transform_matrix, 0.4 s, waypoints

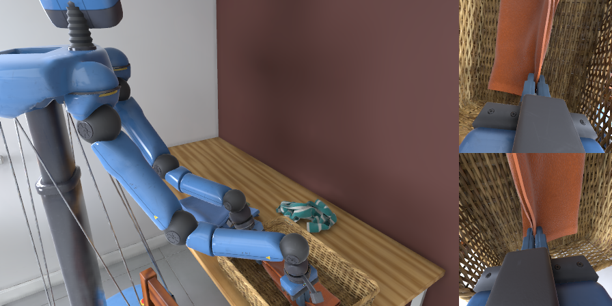R 597 -482 50, 24 8 -97, 92 30 25, 6. L 532 -288 54, 34 -29 -89, -92 -30 -25, 9. Base. Camera 242 -1086 805, 21 90 -39, 97 -22 0
right matrix: -0.314 0.920 0.235 0.597 0.950 0.304 0.077 -0.482 0.000 0.248 -0.969 0.050; gripper: 0.006
left matrix: 0.195 -0.920 0.340 0.532 -0.908 -0.300 -0.292 -0.288 0.370 -0.252 -0.894 0.054; gripper: 0.009
base: 0.000 0.000 0.000

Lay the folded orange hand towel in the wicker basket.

right matrix: -0.314 0.928 0.203 0.585 0.950 0.306 0.068 -0.486 0.001 0.214 -0.977 0.039; gripper: 0.004
left matrix: 0.210 -0.929 0.304 0.520 -0.907 -0.301 -0.293 -0.291 0.364 -0.214 -0.906 0.043; gripper: 0.005
